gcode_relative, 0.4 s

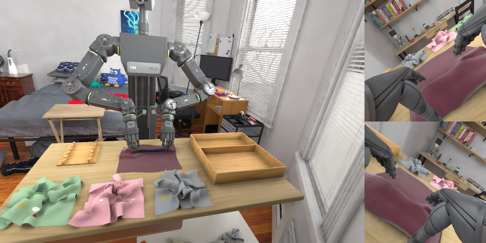R 449 -52 41, 8 17 -98, 100 0 9, 81, tips 13 -11 103, 18 90 104, 4 90 105, -10 90 102, -23 88 85. L 451 77 41, 8 -17 -98, -100 0 -9, 81, tips 13 10 103, 17 -86 105, 3 -90 105, -10 -90 102, -23 -88 85. Base. Camera 1273 -71 499, -89 26 -37, 25 96 8

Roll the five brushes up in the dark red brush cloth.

T1 G91 G1 X-2.2 Y10.0 Z-16.0 A2.7 B0.2 C0.2 S80.6
T2 G91 G1 X-1.5 Y-0.9 Z-16.2 A-2.8 B0.0 C0.0 S80.6
